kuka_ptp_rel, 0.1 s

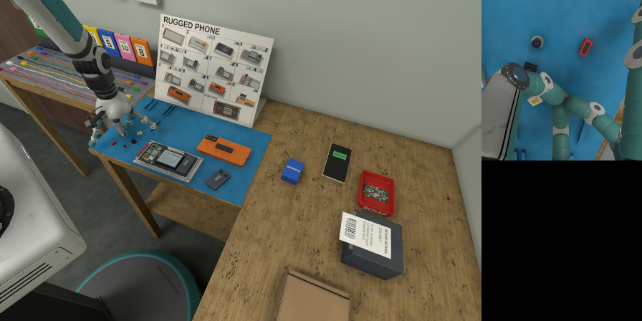R joints -42 39 118 0 23 -23, 391 304 26, 0 0 -100, 42 91 0, 5, tips 0 -9 132, 102 -33 139, 7 9 132, -7 8 133, -106 -34 135. Torso joints 743. Base. Camera 235 -355 604, 47 40 -79, 69 -72 4

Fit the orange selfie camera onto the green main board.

PTP_REL {A1 0.49, A2 -0.82, A3 0.68, A4 -0.01, A5 0.17, A6 -0.73}
GRIP(0.0)
